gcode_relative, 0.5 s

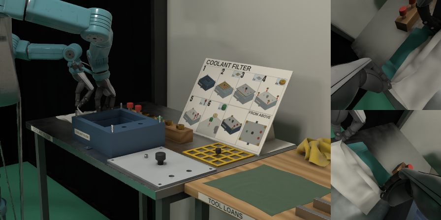R 450 -103 61, -42 -4 -91, 90 9 -42, 0, tips 15 42 122, 21 55 124, 5 55 123. L 470 108 53, -42 6 -90, -89 14 43, 0, tips 13 -42 124, 17 -51 126, 5 -48 125. Base. Camera -447 -1663 511, 60 76 -24, 79 -62 0

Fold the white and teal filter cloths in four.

T1 G91 G1 X6.1 Y0.3 Z-3.9 A-0.1 B0.9 C0.0 S0.3
T2 G91 G1 X9.8 Y0.0 Z-12.4 A0.1 B0.5 C0.0 S0.0
